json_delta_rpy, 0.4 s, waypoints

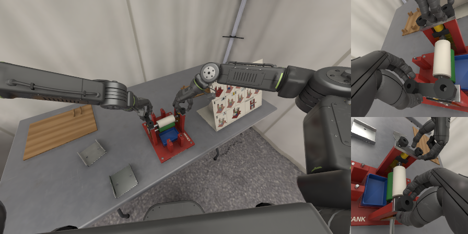R 508 -78 929, 0 -1 -100, 8 100 -1, 29, tips 13 18 105, 20 60 106, 5 60 105, -8 33 55, -18 33 50. L 489 90 927, -2 1 -100, -89 46 2, 28, tips 13 -19 105, 20 -60 105, 6 -60 106, -8 -34 55, -18 -32 50. Base. Camera 130 -8 1332, 64 -6 -77, -9 -100 0

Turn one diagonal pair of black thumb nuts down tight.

{"right": {"position": {"x": -0.9, "y": 2.1, "z": 0.6}, "rotation": {"roll": 0.9, "pitch": -0.1, "yaw": 19.5}, "grip": 0.20, "thumb": {"thumb_x": 0.8, "thumb_y": 9.9, "thumb_z": -1.6}, "index": {"index_x": -1.0, "index_y": -7.8, "index_z": -1.2}, "middle": {"middle_x": 0.0, "middle_y": -5.3, "middle_z": -1.0}, "ring": {"ring_x": 0.0, "ring_y": 0.1, "ring_z": -0.3}, "little": {"little_x": 0.4, "little_y": -0.1, "little_z": -0.5}}, "left": {"position": {"x": 3.9, "y": 0.9, "z": 3.0}, "rotation": {"roll": -0.8, "pitch": -1.1, "yaw": 18.6}, "grip": 0.17, "thumb": {"thumb_x": 0.7, "thumb_y": -12.8, "thumb_z": -2.8}, "index": {"index_x": -0.9, "index_y": 6.4, "index_z": -0.9}, "middle": {"middle_x": 0.0, "middle_y": 6.6, "middle_z": -2.1}, "ring": {"ring_x": 0.4, "ring_y": -0.4, "ring_z": -0.3}, "little": {"little_x": -0.1, "little_y": -0.1, "little_z": -0.6}}, "base": {"forward": -0.1, "left": 0.0, "turn_left": 0.0}}
